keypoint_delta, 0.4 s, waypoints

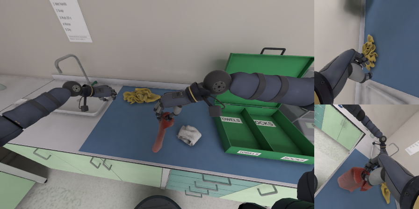R 27 328 272, -24 97 2, -96 -24 10, 8, tips 16 37 122, 21 61 125, 4 61 126, -13 56 122, -27 57 109. L -310 442 528, -11 86 50, -92 10 -37, 26, tips 15 -26 125, 21 -67 125, 4 -67 125, -12 -68 121, -28 -70 109. Base. Head -6 43. Camera 1477, 0 68 73, 100 0 0

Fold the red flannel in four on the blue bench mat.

R507527492493498501508502499t501514495i500489496m500494497r500500500l500501500 L499500500497502498505500502t500500499i500501499m500500500r500499500l500499500 B500500500 E499500
